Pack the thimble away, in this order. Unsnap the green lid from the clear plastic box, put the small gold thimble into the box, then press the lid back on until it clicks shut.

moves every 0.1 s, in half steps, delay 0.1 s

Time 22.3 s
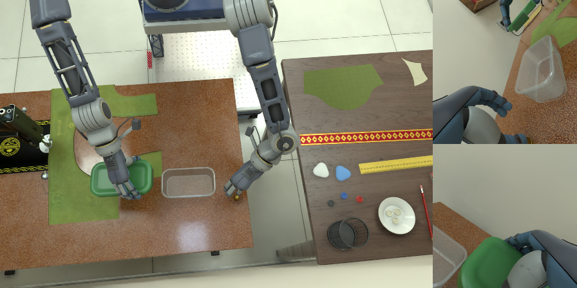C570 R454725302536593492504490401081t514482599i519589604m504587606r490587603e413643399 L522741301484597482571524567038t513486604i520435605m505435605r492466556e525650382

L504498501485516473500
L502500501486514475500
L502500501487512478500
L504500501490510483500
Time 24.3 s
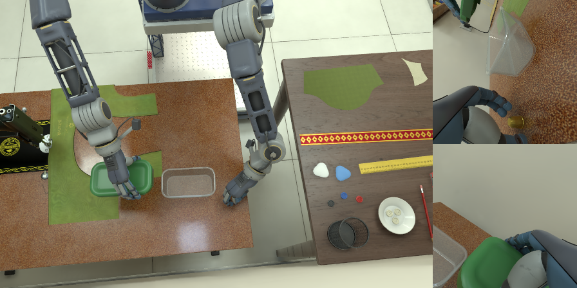C570 R454725302536593492504490401081t514482599i518590604m503587606r490587603e413643399 L524753295508594466586510550038t513486604i520435605m505435605r492466556e520660380

hold
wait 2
Lt500495500i500505500m500505500
L501498502
Lt500495500i500505500m500505500
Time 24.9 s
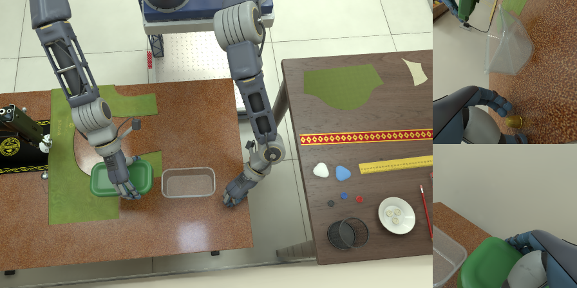C570 R454725302536593492504490401081t514482599i518590604m503587606r490587603e413643399 L524754295508594466586510550037t513485605i520436605m505436605r492466556e520661380

Lt500496500i500505500m500505500
Lt500496500i500505500m500505500
Lt500496500i500505500m500505500
Ri499481504r499495501 Lt500496500i500505500m500505500
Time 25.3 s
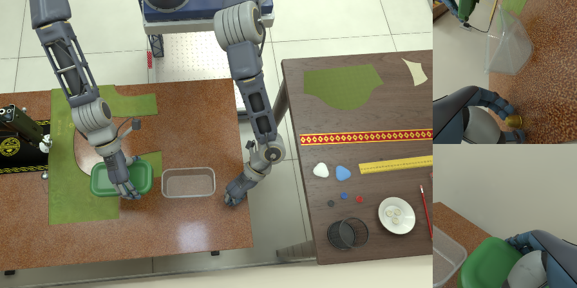C570 R454725302536593492504490401081t514482599i518590604m503587606r490587603e413643399 L525754295508594466586510550025t513480605i520443605m505443605r492466556e520661380

Lt500495500i500505500m500505500
Li500505500m500505500
Lt500495500i500506500m500505500
Lt500500499i500501500m500505500
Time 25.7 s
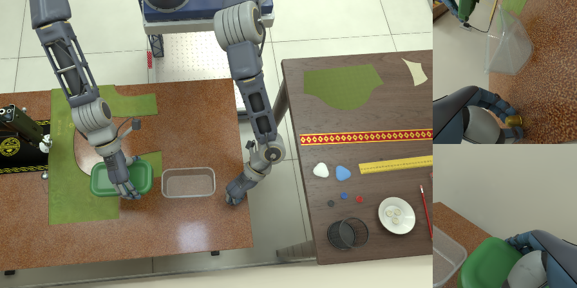C570 R454725302536593492504490401081t514482599i518589604m503587606r490587603e413643399 L525754295508594466586510550014t513475605i520448606m505449605r492466556e520661380

Lm500505500
Lm500505500
Lt500497499i499503499m500500499
Lt501492499i499505499m500501499r500500498
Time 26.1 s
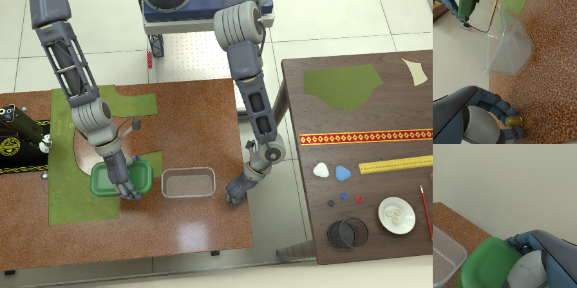C570 R454725302536593492504490401081t514482599i518589604m503587606r490587603e413643399 L525754295508594466586510550012t513476604i520449606m505454606r492466556e520661380

Lt500494499m500499499
Li500504499m500501499r500500497
hold
Lr500500498
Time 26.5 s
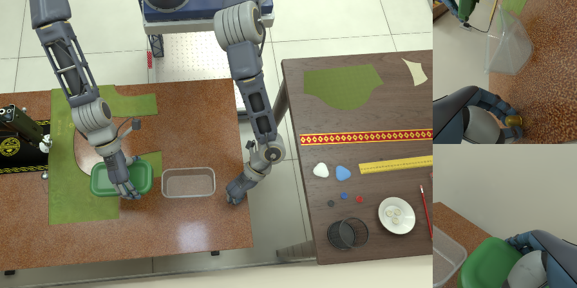C570 R454725302536593492504490401081t514482599i518589604m503587606r490587603e413643399 L525754295508594466586510550011t512474604i520449606m505453605r492466554e520661380

Lt501496499m500501500r500499498
hold
L497486503
L490466506500502500500
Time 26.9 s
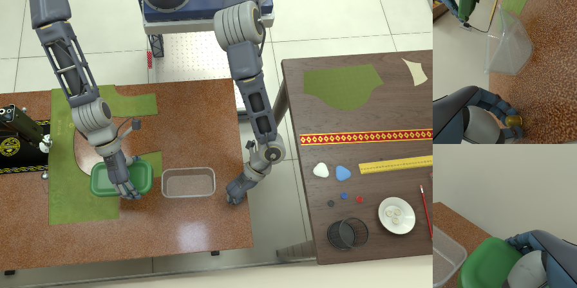C570 R454725302536593492504490401081t514482599i518589604m503587606r490587603e413643399 L525754295508594466586510550011t512475604i521450606m505453605r492465551e520661380

L483442510500504500500
L476426512500508500500
L462422519500512500500
L443430528502516501500
